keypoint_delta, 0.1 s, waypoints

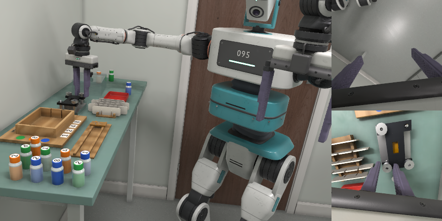R -324 393 1210, 0 100 0, -94 0 33, 33. L 297 228 603, 0 100 0, 74 0 -67, 128. Base. Camera 457, 3 34 94, 100 -9 0

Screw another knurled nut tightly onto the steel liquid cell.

R499500500495500548509501452 L500500501 B500500500
